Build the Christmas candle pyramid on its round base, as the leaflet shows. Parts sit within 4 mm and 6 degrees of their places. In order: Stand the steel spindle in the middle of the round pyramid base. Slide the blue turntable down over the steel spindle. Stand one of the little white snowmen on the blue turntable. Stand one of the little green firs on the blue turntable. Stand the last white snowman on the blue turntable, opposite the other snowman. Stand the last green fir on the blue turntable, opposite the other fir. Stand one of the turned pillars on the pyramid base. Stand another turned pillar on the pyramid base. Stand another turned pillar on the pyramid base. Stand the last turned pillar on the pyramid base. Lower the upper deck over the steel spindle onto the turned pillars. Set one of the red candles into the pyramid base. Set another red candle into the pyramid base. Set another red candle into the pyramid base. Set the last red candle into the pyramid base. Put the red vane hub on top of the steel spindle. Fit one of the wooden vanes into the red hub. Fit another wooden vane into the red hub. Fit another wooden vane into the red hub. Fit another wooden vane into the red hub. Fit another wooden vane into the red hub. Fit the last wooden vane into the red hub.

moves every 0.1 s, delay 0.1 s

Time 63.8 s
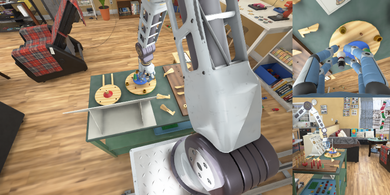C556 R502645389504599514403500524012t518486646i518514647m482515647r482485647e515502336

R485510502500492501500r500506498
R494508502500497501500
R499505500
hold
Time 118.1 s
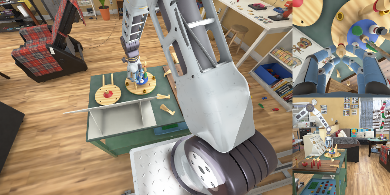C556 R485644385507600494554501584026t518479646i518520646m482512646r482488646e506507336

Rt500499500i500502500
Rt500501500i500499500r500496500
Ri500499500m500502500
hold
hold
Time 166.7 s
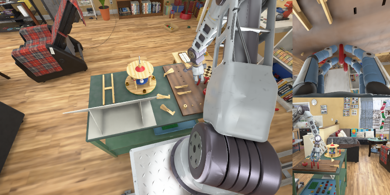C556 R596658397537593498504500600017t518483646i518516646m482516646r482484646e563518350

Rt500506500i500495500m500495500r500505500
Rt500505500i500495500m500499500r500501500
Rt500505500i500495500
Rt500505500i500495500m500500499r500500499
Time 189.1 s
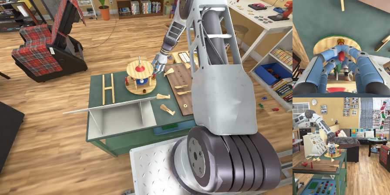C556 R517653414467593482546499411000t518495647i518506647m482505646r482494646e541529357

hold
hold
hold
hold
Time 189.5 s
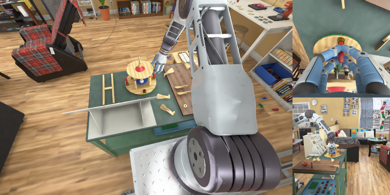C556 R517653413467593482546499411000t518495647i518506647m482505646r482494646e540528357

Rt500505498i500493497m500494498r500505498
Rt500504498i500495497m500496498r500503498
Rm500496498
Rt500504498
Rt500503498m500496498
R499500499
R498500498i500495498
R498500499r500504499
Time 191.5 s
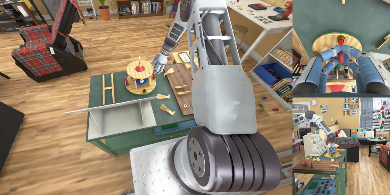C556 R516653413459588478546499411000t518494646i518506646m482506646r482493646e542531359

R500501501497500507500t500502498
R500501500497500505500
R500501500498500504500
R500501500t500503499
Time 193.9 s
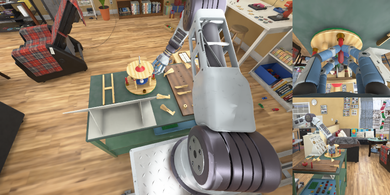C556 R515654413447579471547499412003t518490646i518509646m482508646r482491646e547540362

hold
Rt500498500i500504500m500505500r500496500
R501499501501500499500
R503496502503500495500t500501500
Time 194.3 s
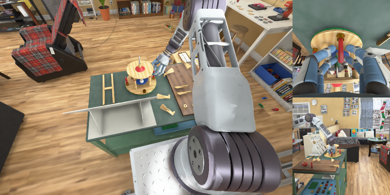C556 R516654413447579471547499412025t518479647i518520647m482519647r482481647e547540361

R505492502505500491500i500499500
R506490503506500488500t500501500m500499500
R506490503506500487500r500501500
R505492503506500489500
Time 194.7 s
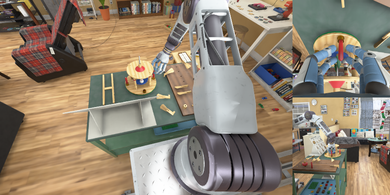C556 R518651414459588477546499411023t518480647i518520647m482519647r482481647e545533359

R503494502504500493500t500501500i500499500
hold
R501500500500500499500
hold
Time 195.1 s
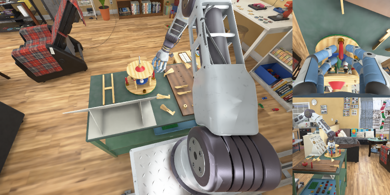C556 R519649415466592482546499411021t518481646i518519647m482519647r482481647e542527357

R500500500
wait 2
R499500500
Rt500501500i500497500m500498500r500502500
R499500500t500505500i500494500m500495500r500505500
Rm500495500
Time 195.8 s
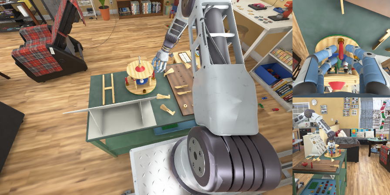C556 R519649415467592481546499411020t518482646i518518647m482518647r482482647e542527357

Rt500505500i500494500m500495500r500505500
Rt500505500i500494500m500495500r500505500
Rt500505500i500494500m500495500r500505500
Rt500505500i500494500m500495500r500505500
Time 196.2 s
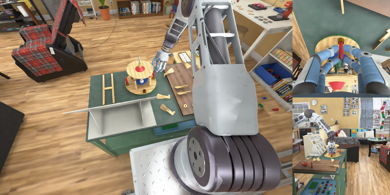C556 R519649415467592481546499411007t518488646i518511647m482512647r482488647e542527357

Rt500505500i500495500m500494500r500505500
Rt500505500m500499499r500500499
R501502500t500505497i500491495m500490495r500510495
R501504499t500502498i500494497m500494497r500506497
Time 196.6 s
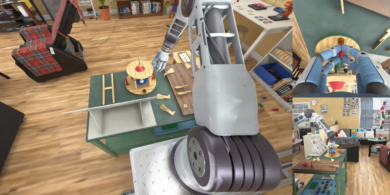C556 R519649415467592481546499411000t518493647i518507648m482509648r482490647e542527357

R501505499
R501507499
R500509500t500502499
R500509500
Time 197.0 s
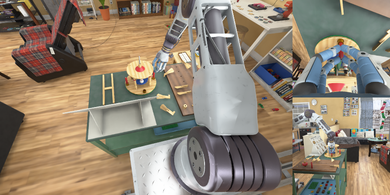C556 R520651414466592481546499411000t518493646i518505647m482509646r482490646e542528357

R500508499
R500506499
hold
hold
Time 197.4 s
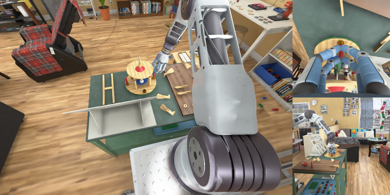C556 R520653415466592481546499411000t518492646i518505647m482509646r482490646e542529358

R499503499i500496498
R500501499t500499500i500500499m500498499r500502499
R502497500t500494500i500507500m500504500r500496500
R507493502t500498500i500504500m500501500r500500501
R515489504500498500500t500496500i500507500m500505500r500497500
R524489506500495500500t500494500i500508500m500507500r500494500
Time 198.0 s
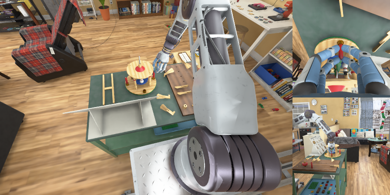C556 R521651415466592481546499411005t518489646i518509646m482510646r482488646e543529357

R536492504500490501500t500491500i500510500m500510500r500491500
R546495500499485501500t500492500i500509500m500509500r500491500
R554498496498479501500
R558500493498476502500
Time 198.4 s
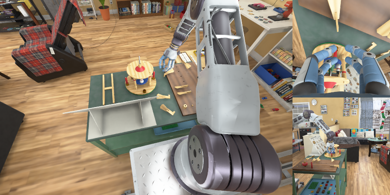C556 R536647416468592476559499419022t518481646i518519646m482519646r482481647e551530358

R560500492498474502500
R560500491498474501500
R560501491498474501500
R560501491498473501500
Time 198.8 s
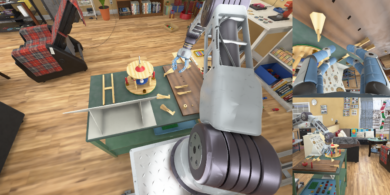C556 R559647413476590465582500443027t518479646i518522646m482522646r482478646e562537359

R560500491497473500500
R559500491497474500500
R558500491498474500500
R557501491498475499500
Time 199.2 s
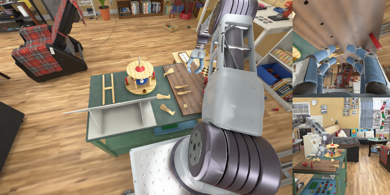C556 R589647408492588454599500484027t518479646i518522646m482522646r482478646e572544359

R549500492498478499500
R538500494498482499500
R524500496499489499500
R512500499499494500500
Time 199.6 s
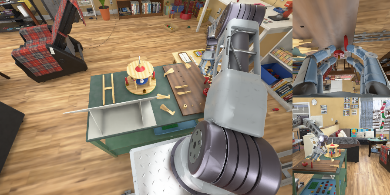C556 R611647405508587451599500517027t518479646i518522646m482522646r482478646e579547357

R505500500
hold
hold
R499500500
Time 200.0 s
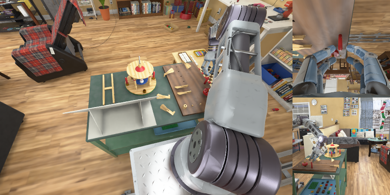C556 R615647404511586451598500522027t518479646i518522646m482522646r482478646e580548357

hold
hold
hold
R499505500
R499512500
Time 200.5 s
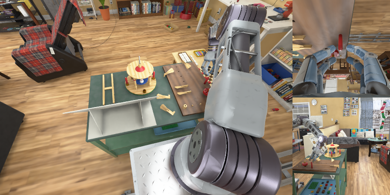C556 R615647404511587451598500522027t518479646i518522646m482522646r482478646e580547357

R499519500
R499523500t500501500i500499500m500499500r500502500
R499520500t500504500i500496500m500496500r500505500
R500514500
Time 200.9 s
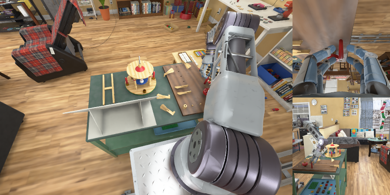C556 R614656404511586451598500522026t518479646i518521646m482522646r482479646e580553358

R500507500t500501500i500499500m500499500r500502500
Rt500504499i500493498m500493498r500507498
Rt500499500i500501500m500501500r500501500
Rt500503499i500496499m500496499r500505499
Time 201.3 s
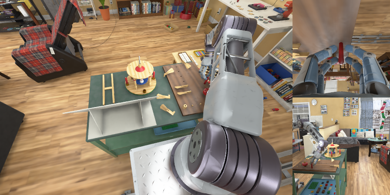C556 R614658404511586451598500522017t518483646i518516646m482517645r482485646e580556358

Rt500500501i500501501m500502501r500499501
Rt500503501i500497501m500498501r500503501
Rt500503501i500497501m500498501r500503501
Rt500505500i500496500m500496500r500505500
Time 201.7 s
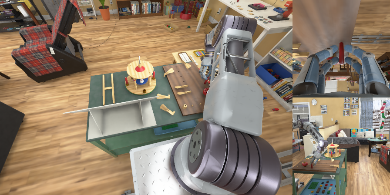C556 R614658404511587451598500522016t518484647i518516646m482517646r482485646e580556358

Rt500505500i500495500m500495500r500506500
Rt500505500i500495500m500501500r500501500
Rt500505500i500495500m500501500r500500499
Rt500505500i500495500m500500499
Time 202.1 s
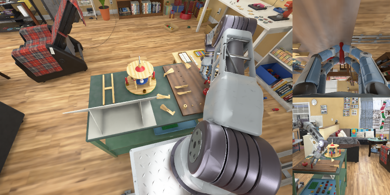C556 R614658404511586451598500522004t518490647i518511647m482516647r482488648e580555358

Rt500504500i500495500
Rt500502498i500496498m500494498r500506498
Rt500505496i500491495m500489496r500512495
Rt500502498i500496497m500494498r500507498
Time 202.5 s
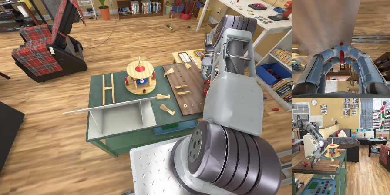C556 R614658404511586451598500522000t518494647i518507647m482516646r482488647e580556358

hold
hold
R500499500i500497499
R500497500
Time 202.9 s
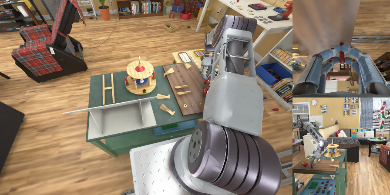C556 R614658404511586451598500522000t518494646i518507646m482515646r482489647e580556358

R500493500
R500488500
R499483500500501500500
R496480499500503500500
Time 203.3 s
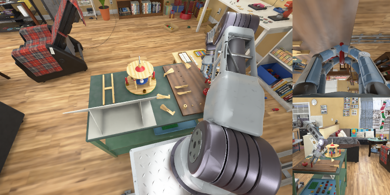C556 R614655404511586451598500522000t518494646i518507646m482515646r482489647e580553358

R488481496500508500500
R479483493500515500500
R466489489500525500500
R455494485500533500500
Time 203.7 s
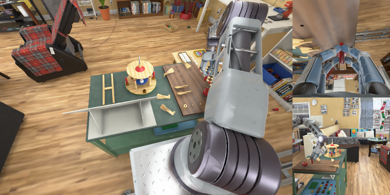C556 R607647402502587450600500504000t518494646i518507646m482515646r482489647e579545357

R448498483500537500500
R445499482500540501500
R444500481500541501500
R444499480500542501500
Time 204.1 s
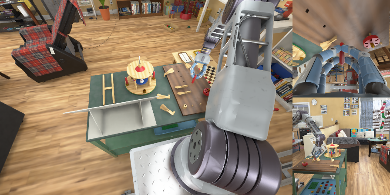C556 R583646394476587457587500450000t518494646i518507646m482515646r482489647e576532353

R444500480500542501500
R444500480500541501500
R442500480500541501500
R442499480501541501500
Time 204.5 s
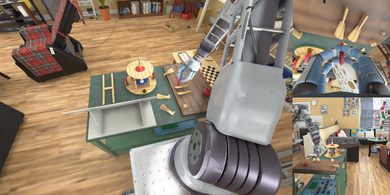C556 R561646387456587475549500413000t518494646i518507646m482515646r482489647e571517347

R446500481501539500500
R451500482500536500500
R456500484500531501500
R461500486500527501500
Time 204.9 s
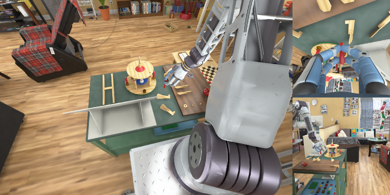C556 R534646379451587507486500401000t518494646i518507646m482515646r482489647e561504341

R465500488500525500500
R466500488500524500500
R467500489500523501500
R467501490500523501500
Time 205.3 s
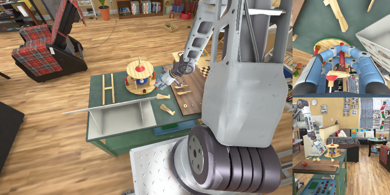C556 R519646374457587524451500413000t518494646i518507646m482515646r482489647e548499338

R467502493500522500500
R471505498500517500500
R477508504500511500500
R483509508500506500500
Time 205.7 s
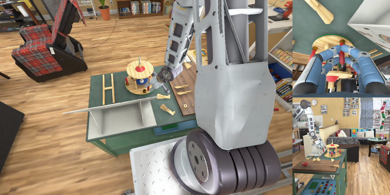C556 R506647372465587535429500430000t518494646i518507646m482515646r482489647e532499337

R488508509
R493506507
R497503504
R499501501
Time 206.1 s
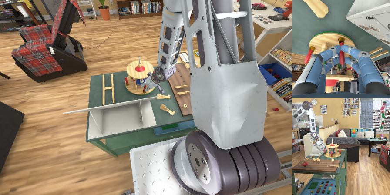C556 R501651375466587536427500432000t518494646i518507646m482515646r482489647e526502339

hold
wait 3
R499502501
R499504502
R499506502501500501500
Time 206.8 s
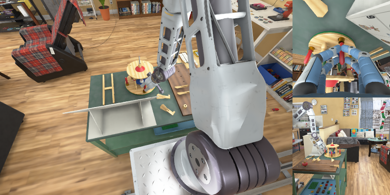C556 R501651375466587536427500432000t518494646i518507646m482515646r482489647e526503340

R499507502
R499506501
R500504500
hold
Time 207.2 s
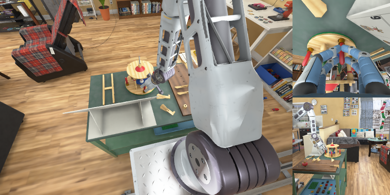C556 R501654376465586537427500432000t518494646i518507646m482515646r482489647e525506342

hold
Rm500495499
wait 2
Rt500501499i500498499m500496498r500504498
Rt500496500i500504500m500499499r500500499
Rt500490501i500510501m500502500r500495500
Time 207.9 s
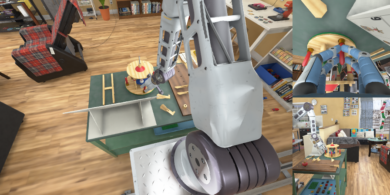C556 R501654376465586537427500432000t518493646i518507646m482515646r482489646e525506342

Rt500489501i500511501m500503500r500493500
Rr500493501
Rr500496500
hold
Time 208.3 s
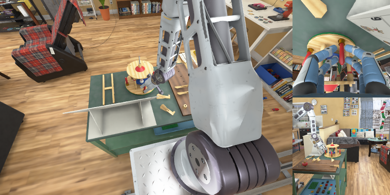C556 R501654376466586537427500432019t518482647i518517647m482518646r482482647e525506342

hold
R500498500
R500494499
R500491499
R500490499
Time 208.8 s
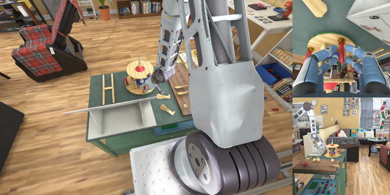C556 R501652376466586537427500432020t518482647i518518647m482518646r482481646e525505341

R500493499
hold
hold
hold
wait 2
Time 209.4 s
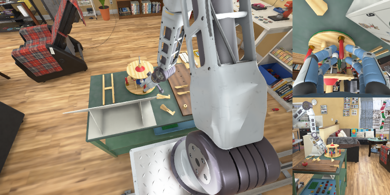C556 R501650376466586537427500432020t518482647i518518647m482518646r482481646e526502339

R502499498
R503499496t500502500i500498500m500499500r500501500
Rt500505500i500495500m500496500r500504500
Rt500505500i500495500
Rt500505500i500494500m500496500r500504500
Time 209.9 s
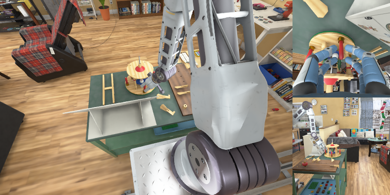C556 R502650374465586537427500432017t518484647i518517647m482517646r482482646e526502339

Rt500505500i500494500m500496500r500504500
Rt500505500i500494500m500496500r500504500
Rt500505500i500494500m500496500r500504500
Rt500505500i500494500m500496500r500505500
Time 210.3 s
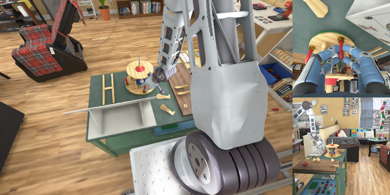C556 R502650375466586537427500432005t518489647i518511647m482513646r482486646e526502339

Rt500504500m500496500r500505500
R499501501m500496500r500505500
R498503502t500503498i500494497m500497498r500503498
R497505502t500504498i500492497m500495498r500504498
